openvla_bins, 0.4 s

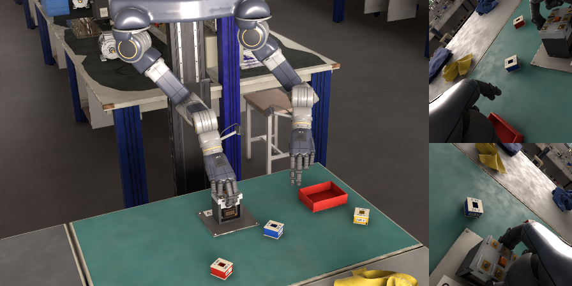R 35 163 1701, 3 90 44, 39 40 -83, 46, tips 15 15 124, 24 76 125, 6 76 125, -10 40 64, -21 39 57. L 253 92 1779, 4 90 44, 13 -44 89, 96, tips 15 12 123, 24 -105 124, 6 -106 125, -10 -40 66, -22 -39 60. Base. Camera 975, -3 -90 -44

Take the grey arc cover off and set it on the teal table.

128 124 126 128 128 128 83 128 129 127 128 126 127 128 126 128 128 128 125 128 129 125 128 128 128 128 128 128 255 128 128 128 128 128 128 128 128 128 128 128 128 128 128 128 128 128 128
